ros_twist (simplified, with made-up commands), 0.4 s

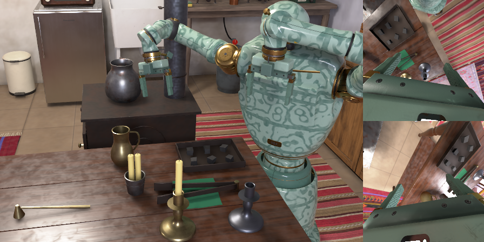R 414 -405 178, 16 30 -94, -5 96 29, 110. L 457 45 300, 0 0 -100, 0 100 0, 110. Camera 1513 427 776, -74 -49 -46, -56 83 2

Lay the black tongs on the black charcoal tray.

right_twist: {linear: {x: 0.202, y: 0.217, z: 0.044}, angular: {x: 0.86, y: -0.35, z: -0.40}}
right_gripper: {position: 0.110}
left_twist: {linear: {x: 0.000, y: 0.000, z: 0.000}, angular: {x: 0.00, y: 0.00, z: 0.00}}
left_gripper: {position: 0.110}
